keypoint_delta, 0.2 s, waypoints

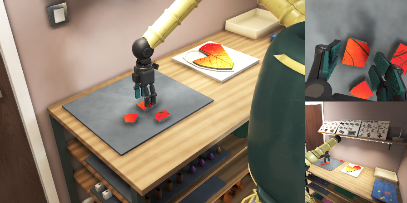R -56 797 1208, 0 100 0, 54 0 -84, 66. Base. Camera 855, -2 56 83, 100 3 0

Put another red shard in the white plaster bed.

R500515499500500502499500501 B500500500
